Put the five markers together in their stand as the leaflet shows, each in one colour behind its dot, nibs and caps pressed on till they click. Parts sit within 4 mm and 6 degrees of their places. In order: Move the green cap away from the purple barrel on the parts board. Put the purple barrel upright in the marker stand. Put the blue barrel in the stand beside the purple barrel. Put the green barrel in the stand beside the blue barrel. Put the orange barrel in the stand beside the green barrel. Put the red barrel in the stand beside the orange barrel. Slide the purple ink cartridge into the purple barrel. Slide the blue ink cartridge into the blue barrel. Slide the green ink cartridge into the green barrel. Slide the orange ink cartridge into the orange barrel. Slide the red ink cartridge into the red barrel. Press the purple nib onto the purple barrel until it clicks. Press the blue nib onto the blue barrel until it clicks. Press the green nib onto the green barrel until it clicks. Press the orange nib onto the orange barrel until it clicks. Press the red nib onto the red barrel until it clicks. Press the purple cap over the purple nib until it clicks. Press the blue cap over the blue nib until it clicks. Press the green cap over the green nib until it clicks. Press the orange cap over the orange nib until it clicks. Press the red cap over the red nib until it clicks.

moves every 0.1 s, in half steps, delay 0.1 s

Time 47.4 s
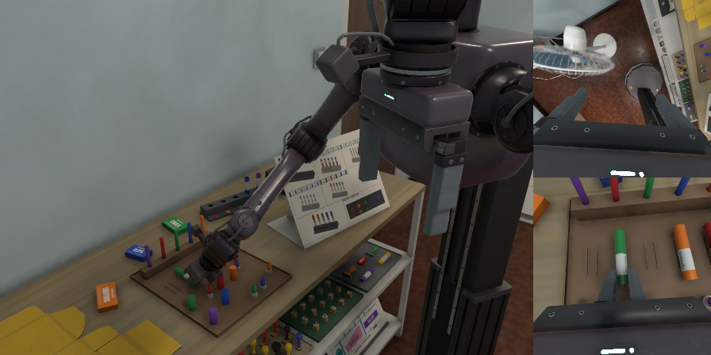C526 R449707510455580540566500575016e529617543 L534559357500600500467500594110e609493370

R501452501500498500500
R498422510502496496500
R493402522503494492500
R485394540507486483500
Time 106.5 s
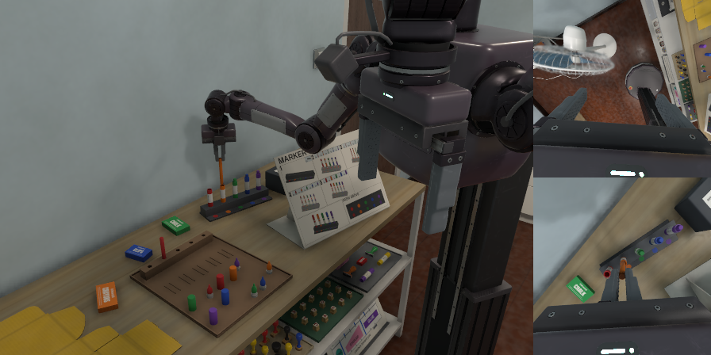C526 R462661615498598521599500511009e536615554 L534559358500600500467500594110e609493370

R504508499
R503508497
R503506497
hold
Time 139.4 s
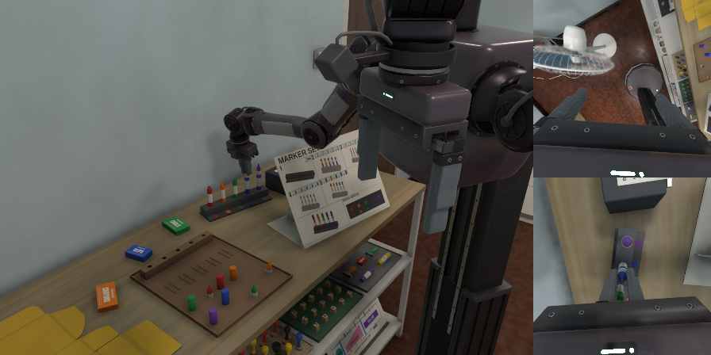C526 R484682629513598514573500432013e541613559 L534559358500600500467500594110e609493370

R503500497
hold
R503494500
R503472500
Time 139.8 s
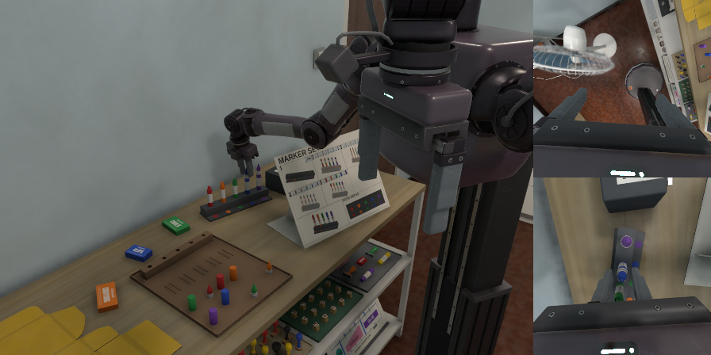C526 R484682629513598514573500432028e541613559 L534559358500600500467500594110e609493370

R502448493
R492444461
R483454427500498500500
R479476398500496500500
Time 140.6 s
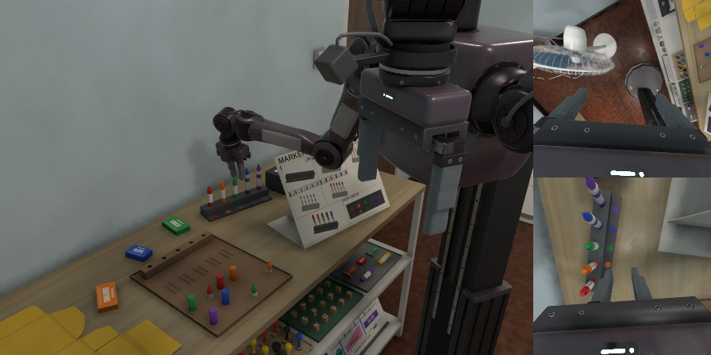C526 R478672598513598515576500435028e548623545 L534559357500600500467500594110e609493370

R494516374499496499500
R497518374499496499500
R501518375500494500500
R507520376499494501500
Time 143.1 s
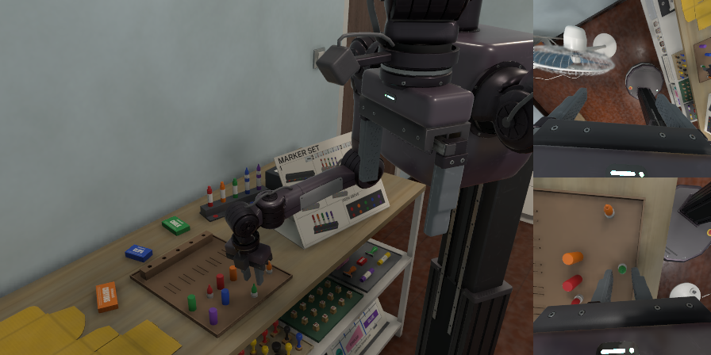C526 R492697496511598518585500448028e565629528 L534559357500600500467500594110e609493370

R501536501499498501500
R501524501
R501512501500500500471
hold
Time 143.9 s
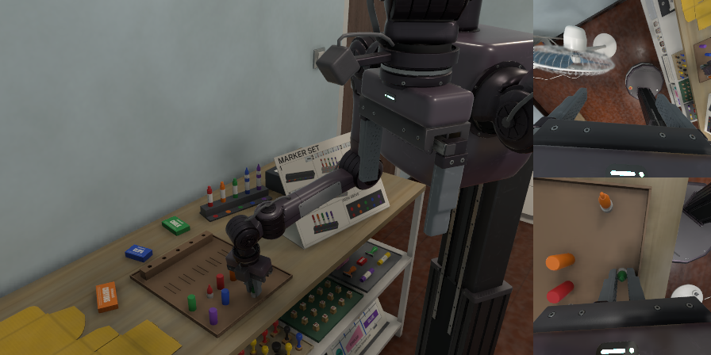C526 R492705496511598518586500449014e564629527 L534559357500600500467500594110e609493370

R501488504
R502468509
R498456534
R490454573500504500500
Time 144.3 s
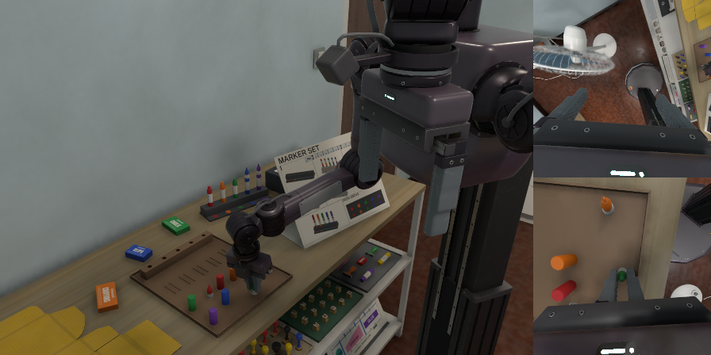C526 R492701498511598518586500449013e566629529 L534559357500600500467500594110e609493370

R489456604
R485460618500504500500
R483464622500506500500
R485466624
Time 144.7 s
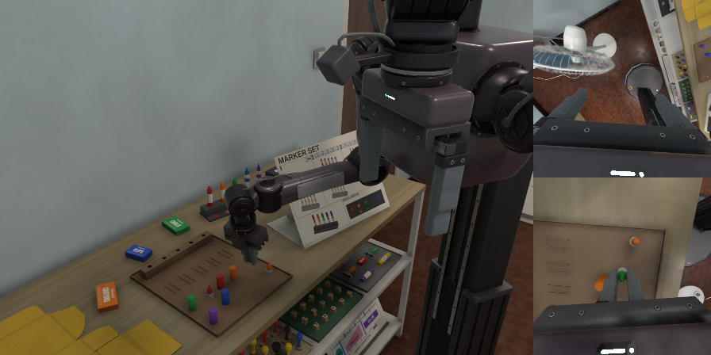C526 R489692521511598517584500446013e571628531 L534559357500600500467500594110e609493370

R483468625503504500500
R482470624503506500500
R482470624500506500500
R483472625500504500500
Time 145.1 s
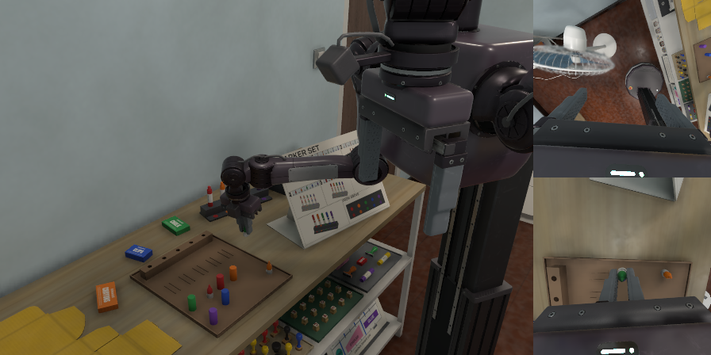C526 R485685548512598516582500442013e567628532 L534559357500600500467500594110e609493370

R482472626501504501500
R483474625503506500500
R482474624
R480474625500504500500
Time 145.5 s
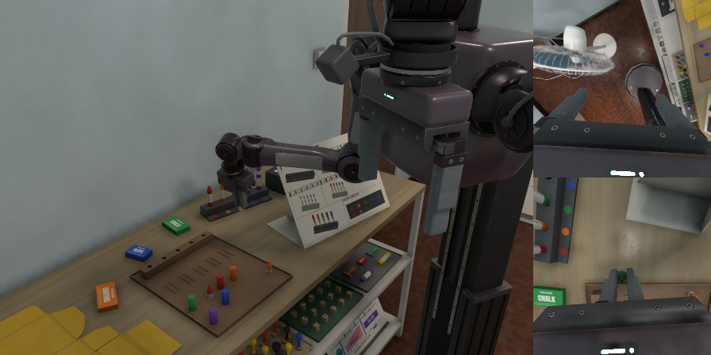C526 R481680572513598516580499440013e560628535 L534559357500600500467500594110e609493370

R480476625500506500500
R482476624501506501500
R482478624501504501500
R482480618501504501500
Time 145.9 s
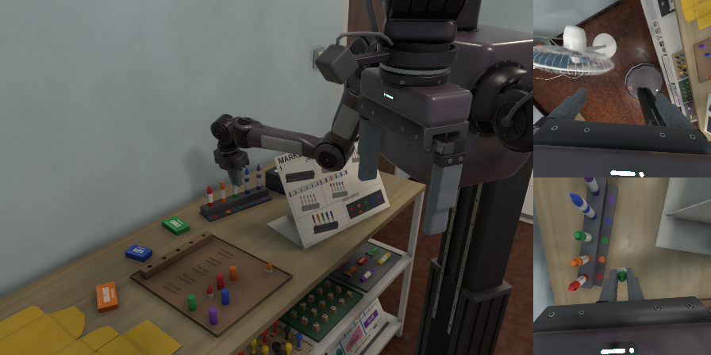C526 R476675600514598515577499437013e547622545 L534559357500600500467500594110e609493370

R486490596503504500500
R492504560e471462542
R497510530
R501504510
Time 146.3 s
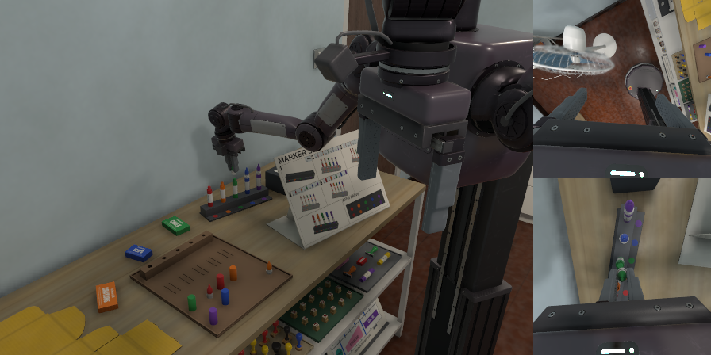C526 R473674621515598515576499435013e536612558 L534559358500600500467500594110e609493370

hold
hold
hold
R503502497
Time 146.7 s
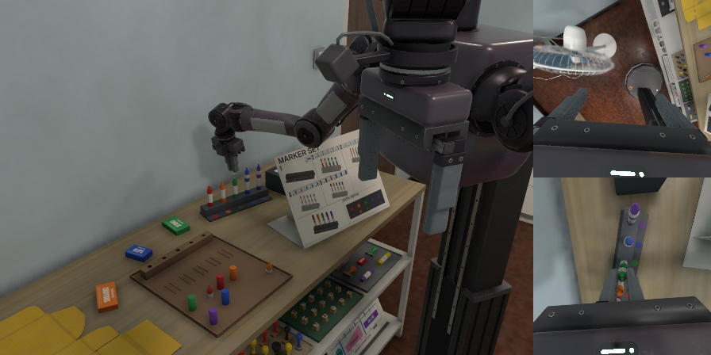C526 R473674622514598516576500435013e536612558 L534559357500600500467500594110e609493370

R506506495
R507514493
R504520496
R503522497
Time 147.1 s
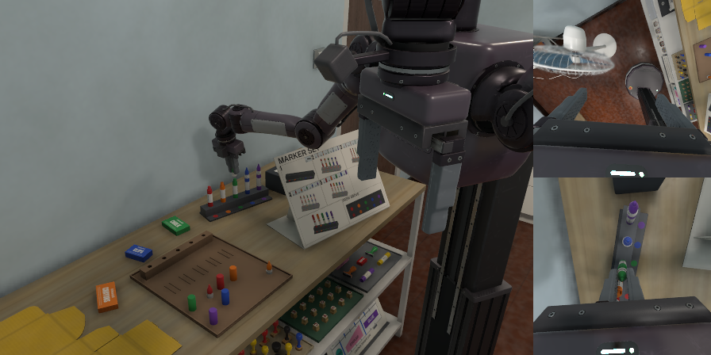C526 R473677621514598516576499435013e536612558 L534559358500600500467500594110e609493370

R501520499
R501518499
R503514500
R503512500
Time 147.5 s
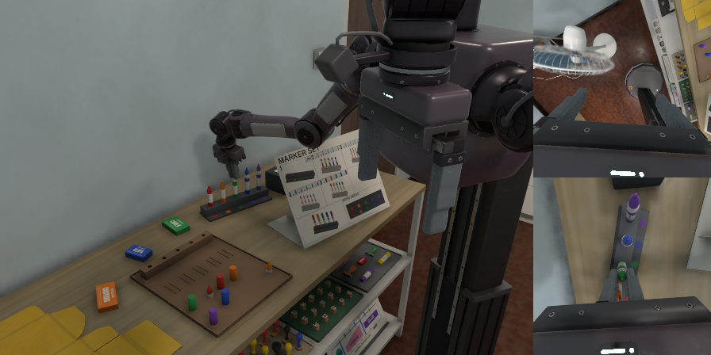C526 R473682621514598516576499435013e536612558 L534559358500600500467500594110e609493370

R504516496
R504518496
R506520497
R504520499
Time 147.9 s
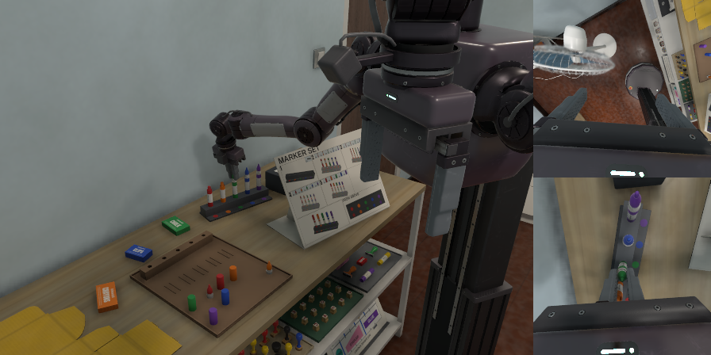C526 R473682621514598517576500435013e535611558 L535559357500600500467500594110e609493370

R506522497
hold
R506522497497500500500
hold
hold
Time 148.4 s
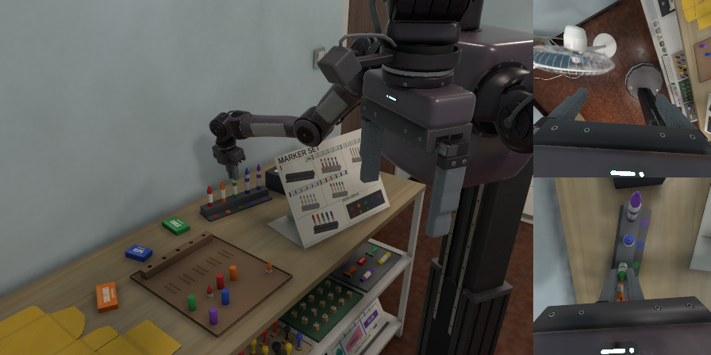C526 R473682622514598516576501435013e535611558 L535559357500600500467500594110e609493370

R503494500
R506488497
R504490499
R506494497
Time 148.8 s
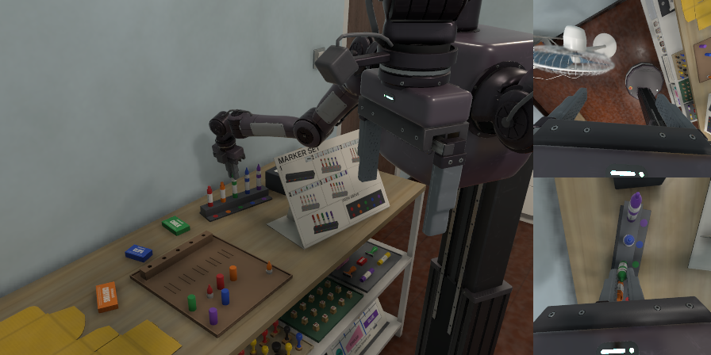C526 R473681622514598515576499435013e536612558 L534559358500600500467500594110e609493370

hold
R504494496
hold
hold
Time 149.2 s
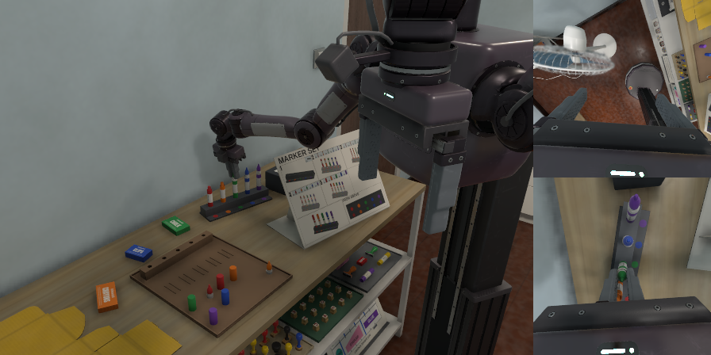C526 R473681621514598516576500435013e536612558 L534559357500600500467500594110e609493370

R501504499
R503508497500500500515
hold
R504498499
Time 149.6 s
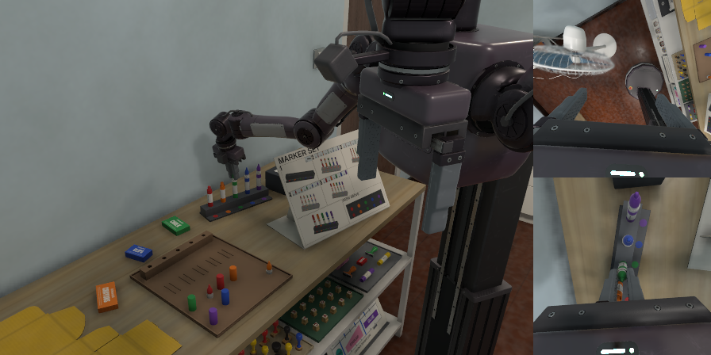C526 R473682621514598516576500435013e536612558 L534559358500600500467500594110e609493370

hold
hold
hold
R501494499
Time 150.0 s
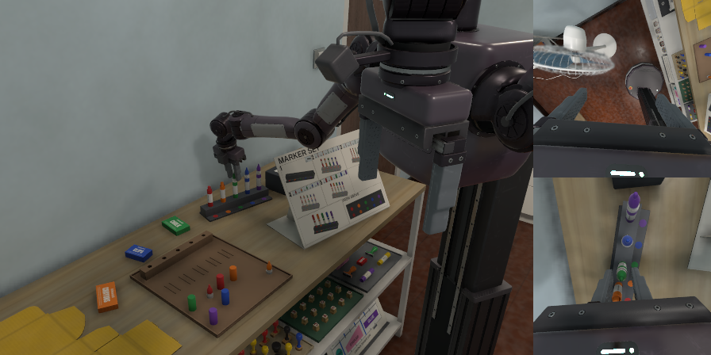C526 R473682621514598516576500435028e536612558 L534559358500600500467500594110e609493370

R501472499
R503450492
R505442463
R510450430
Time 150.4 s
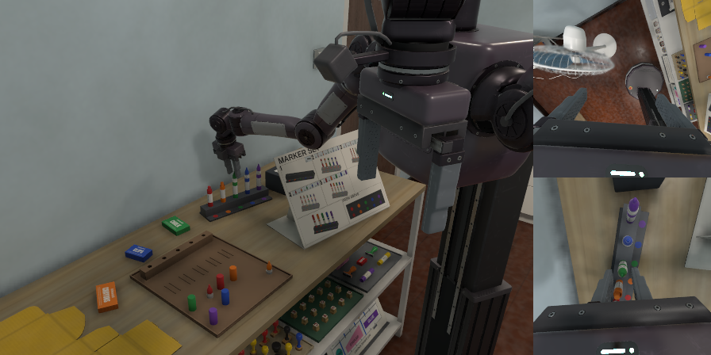C526 R473677621514598516576500435028e537613557 L534559358500600500467500594110e609493370

R514474399500498500500
R518498379500496500500
R521514374
R522520375499498499500
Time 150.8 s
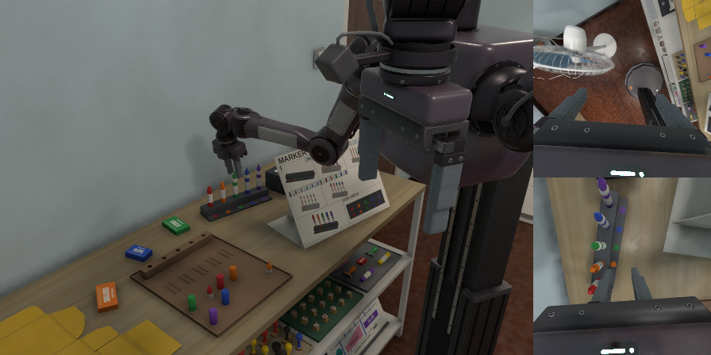C526 R476670601513598516577501436028e546622546 L534559357500600500467500594110e609493370

R528524376499496499500
R532526377
R535528380499498499500
R536530382500496500500e556508466
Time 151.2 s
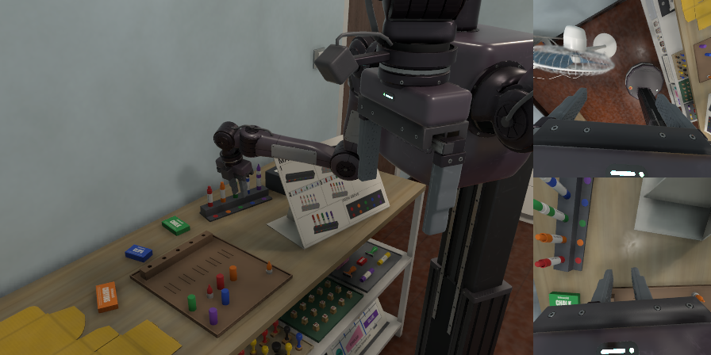C526 R482676571513598517578500438028e563628534 L534559357500600500467500594110e609493370

R540532383e557504473
R545532385497498500500e555498486
R547532388497496500500e550494496
R549534389e544492504
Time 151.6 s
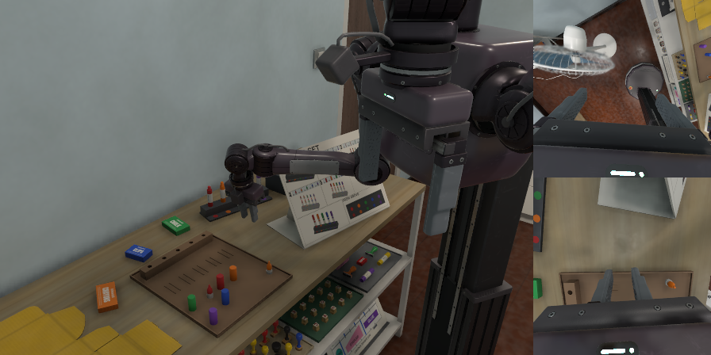C526 R491683545513598517580500440028e576628531 L534559357500600500467500594110e609493370

R550538397500498500500e535492509
R546538410500498500500
R535538440
R520534469
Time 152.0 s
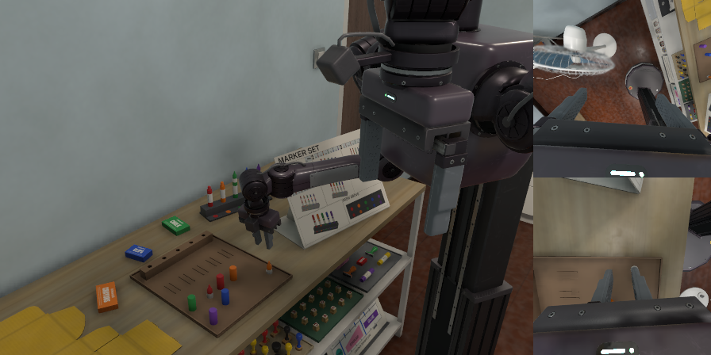C526 R501691523512598518581501441028e582626534 L534559357500600500467500594110e609493370

R508520488
hold
hold
hold
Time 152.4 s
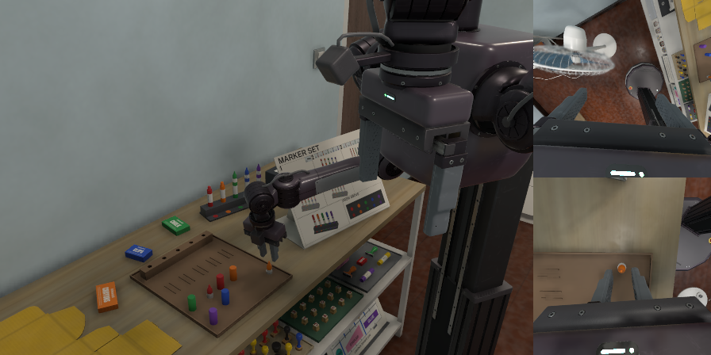C526 R502695520512598517581500441028e582626534 L534559357500600500467500594110e609493370

R501500501500498500500
hold
R500508503
R501524504499498499500
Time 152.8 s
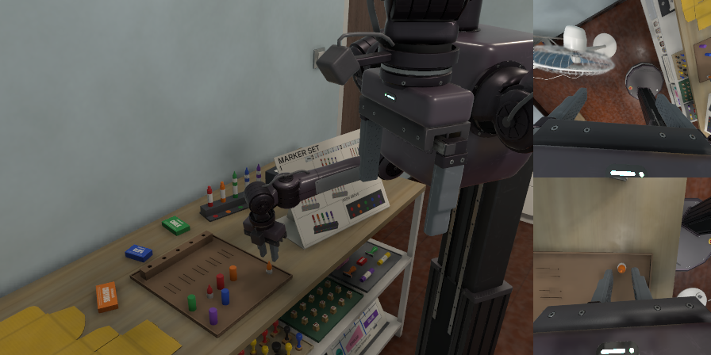C526 R502696520512598518581500442028e582626534 L534559357500600500467500594110e609493370

R503536506
R501540504
R501536501499500501500
R501524501
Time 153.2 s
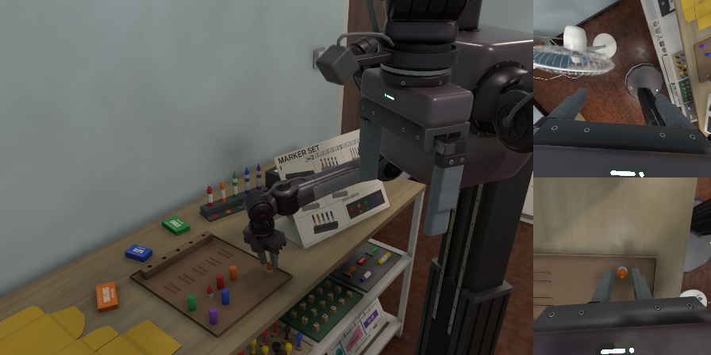C526 R502704521513598517582499443028e580626533 L534559357500600500467500594110e609493370

R501512501500500500471
hold
hold
hold
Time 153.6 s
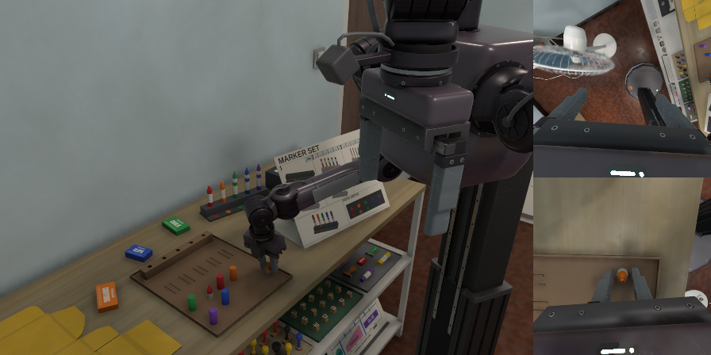C526 R502706521513598517582499443028e580627533 L534559357500600500467500594110e609493370

hold
hold
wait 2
R500488503
R497468508
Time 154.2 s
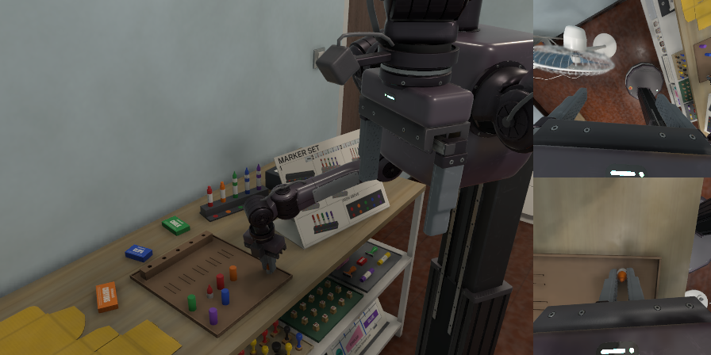C526 R502706521513598517582499443013e580627533 L534559357500600500467500594110e609493370

R484452530
R462448566
R445450592500502500500
R439454606
